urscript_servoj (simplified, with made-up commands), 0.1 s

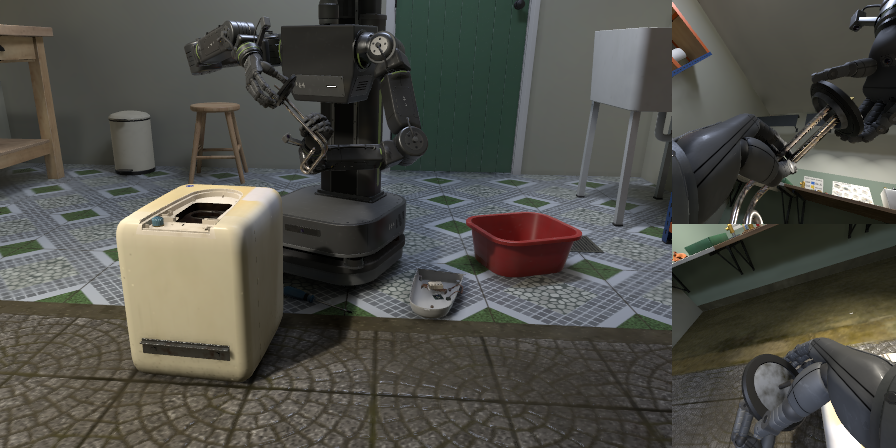R joints 85 10 -76 78 80 -53 84, 558 169 680, -31 74 -60, 94 15 -30, 76, tips 13 -7 104, 18 81 105, 3 82 105, -10 79 102, -23 76 91. L joints 17 28 -44 99 84 81 -38, 548 226 606, 97 18 17, 24 -55 -80, 0, tips 13 -31 104, 17 -45 104, 4 -44 104, -11 -42 102, -23 -49 91. Torso joints 309. Base. Camera 1614 914 779, -83 -47 -31, -49 87 0
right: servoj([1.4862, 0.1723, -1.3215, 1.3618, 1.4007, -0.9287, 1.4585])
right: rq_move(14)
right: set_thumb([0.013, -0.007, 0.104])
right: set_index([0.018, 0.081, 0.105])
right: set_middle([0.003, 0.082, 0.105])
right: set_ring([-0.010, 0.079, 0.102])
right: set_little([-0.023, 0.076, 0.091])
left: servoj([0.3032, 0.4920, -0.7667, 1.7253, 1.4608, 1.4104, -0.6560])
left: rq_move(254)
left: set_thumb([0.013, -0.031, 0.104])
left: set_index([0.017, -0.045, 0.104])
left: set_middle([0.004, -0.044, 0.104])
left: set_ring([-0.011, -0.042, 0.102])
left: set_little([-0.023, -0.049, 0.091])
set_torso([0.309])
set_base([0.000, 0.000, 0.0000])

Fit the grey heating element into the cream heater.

right: servoj([1.4862, 0.1725, -1.3225, 1.3636, 1.3975, -0.9276, 1.4621])
right: rq_move(61)
right: set_thumb([0.014, 0.033, 0.104])
right: set_index([0.017, 0.058, 0.105])
right: set_middle([0.004, 0.070, 0.104])
right: set_ring([-0.010, 0.076, 0.103])
left: servoj([0.3045, 0.4922, -0.7684, 1.7203, 1.4538, 1.4128, -0.6505])
left: rq_move(255)
left: set_thumb([0.013, -0.032, 0.103])
set_base([0.000, 0.000, 0.0001])
